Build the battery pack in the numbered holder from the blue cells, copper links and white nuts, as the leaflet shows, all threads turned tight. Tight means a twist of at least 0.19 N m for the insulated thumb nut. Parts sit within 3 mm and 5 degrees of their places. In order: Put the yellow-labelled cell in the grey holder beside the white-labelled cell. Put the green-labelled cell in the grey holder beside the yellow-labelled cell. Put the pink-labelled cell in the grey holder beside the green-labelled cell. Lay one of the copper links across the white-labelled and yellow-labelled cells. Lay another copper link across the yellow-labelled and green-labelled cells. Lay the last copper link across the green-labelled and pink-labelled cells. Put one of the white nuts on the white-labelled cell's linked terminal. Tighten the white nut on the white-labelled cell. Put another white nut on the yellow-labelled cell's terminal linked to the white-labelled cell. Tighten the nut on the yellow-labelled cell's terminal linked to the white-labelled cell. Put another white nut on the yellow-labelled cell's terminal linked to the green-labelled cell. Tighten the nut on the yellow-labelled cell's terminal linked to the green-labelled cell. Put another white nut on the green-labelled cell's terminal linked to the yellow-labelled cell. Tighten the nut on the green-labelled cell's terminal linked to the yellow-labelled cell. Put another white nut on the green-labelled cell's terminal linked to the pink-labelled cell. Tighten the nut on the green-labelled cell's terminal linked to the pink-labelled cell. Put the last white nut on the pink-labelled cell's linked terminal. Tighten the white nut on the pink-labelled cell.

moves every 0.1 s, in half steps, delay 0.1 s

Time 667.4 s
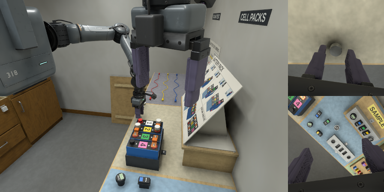C527 R509530312503600505572502431094e431465308 L492636449500600500462500407038e466522502

L501514502e497516502
hold
hold
L500500500500502500479
hold
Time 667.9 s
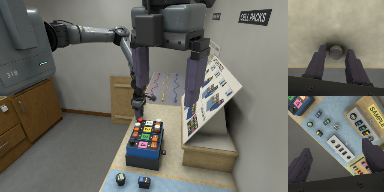C527 R509530312503600505572502431094e431465308 L492639449500600500462500407038e465525503

hold
hold
hold
hold
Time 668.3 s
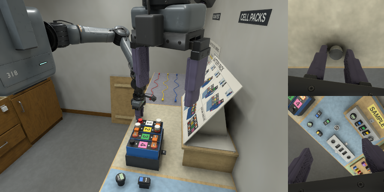C527 R509530312503600505572502431094e431465308 L492639449500600500462500408027e465525503

hold
hold
L500500500500500500492
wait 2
L500472497500496500500
L500444490500488500500
L500422477500468500500
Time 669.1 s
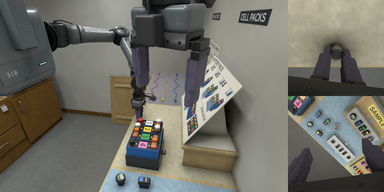C527 R509530312503600505572502431094e431465308 L492637449500600500463500407022e465524503

L497414458501446502500
L498418440501424502500e519470472
Re499498498 L497428428500408500500e527474458
L494442423500398500500
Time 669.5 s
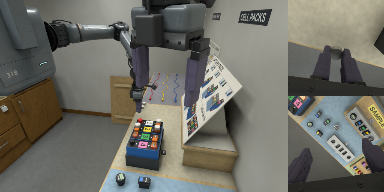C527 R509530312503600505572502431094e431465308 L492619441500600500501500400022e467518501

L495452420501396502500e532480441
L495460417500394503500e532456425
L496464418500394500500e527440422
L496468421500394500500e521458424
